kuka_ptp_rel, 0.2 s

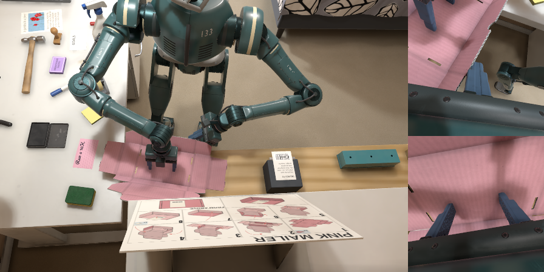R joints 81 20 -93 90 -107 80 -111, 494 -41 66, 16 1 -99, -4 100 0, 79. L joints 49 55 -70 127 -110 47 -10, 368 57 91, 18 -69 -70, -97 -26 0, 0. Torso joints 312. Base. Camera 909 65 1223, -44 3 -90, -10 99 8

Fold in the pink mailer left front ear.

R: GRIP(80.0)
L: PTP_REL {A1 4.84, A2 -2.75, A3 0.49, A4 -6.87, A5 13.09, A6 5.64, A7 -14.45}
L: GRIP(0.1)
